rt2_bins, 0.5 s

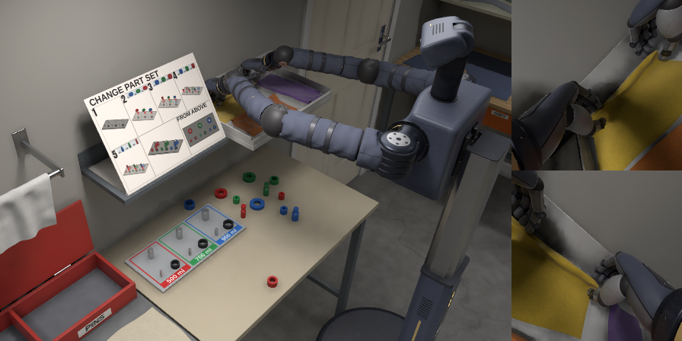R 804 -73 416, 27 1 -96, 96 7 27, 21, tips 15 29 125, 21 64 125, 4 65 125, -13 65 122, -27 67 109. L 802 106 418, 25 -7 -96, -91 32 -26, 21, tips 16 -29 124, 21 -65 125, 4 -64 125, -13 -65 122, -27 -67 109. Base. Camera -315 1376 1431, 46 -64 -62, -79 -61 4

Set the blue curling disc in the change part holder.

0 121 128 156 127 114 128 199 128 128 128 128 128 128 128 128 128 128 128 128 128 128 128 121 129 156 128 113 128 200 128 128 128 128 128 128 128 128 128 128 128 128 128 128 128 128 128 128
